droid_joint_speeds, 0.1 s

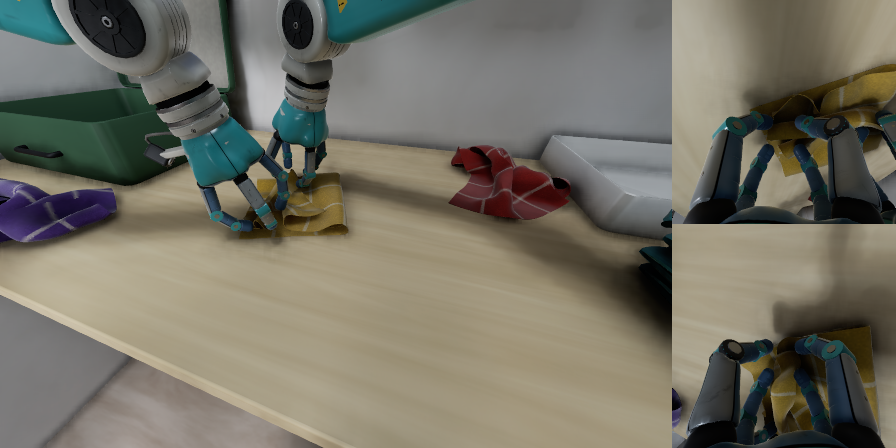R joints 91 5 -89 46 -86 56 24, 567 93 832, 22 26 -94, -79 -53 -33, 37, tips 0 -25 123, 25 0 123, 0 25 123, -25 0 123. L joints 79 50 -87 111 -105 56 116, 441 115 826, 16 -27 -95, 82 57 -2, 37, tips 0 25 123, 25 0 123, 0 -25 123, -25 0 123. Torso joints 403. Base. Head 2 36. Camera 165 3 1010, 81 3 -59, 4 -100 0

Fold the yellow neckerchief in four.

[0.00, 0.00, 0.00, 0.00, 0.00, 0.00, 0.00, 0.71, 0.000, 0.000, 0.000, 0.000, 0.000, 0.000, 0.000, 0.000, 0.000, 0.000, 0.000, 0.000, 0.00, 0.00, 0.00, 0.00, 0.00, 0.00, 0.00, 0.71, 0.000, 0.000, 0.000, 0.000, 0.000, 0.000, 0.000, 0.000, 0.000, 0.000, 0.000, 0.000, 0.000, 0.000, 0.000, 0.00, 0.00, 0.00]
